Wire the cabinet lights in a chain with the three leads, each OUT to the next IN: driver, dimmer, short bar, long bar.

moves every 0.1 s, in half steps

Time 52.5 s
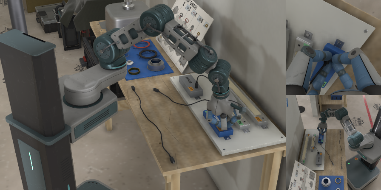C532 R573759598514598516401513507009t500482654i509500651m500509651r483500654e510658618

R496496499t500489504i520500507m500520507r488500504
R498492499t500488503i519500506r486500504
R498486499t500490502r487500503
R492478491t500497500m500505501r495500501
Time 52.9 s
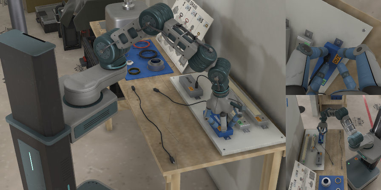C532 R572757597514598516401513507039t500469658i528500657m500528658r470500658e510657618

R486472485t500501500r500500499e486492498
R477468480r502500500e477488499
R468466480
R465464479r501500500
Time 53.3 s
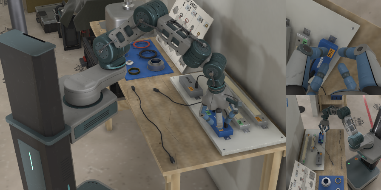C532 R566750593514598515401513507039t500471658i529500657m500529658r471500658e505654618

R465464483500498500500
R475458501500484500500
R484450518500468500500
R486454531500446500500
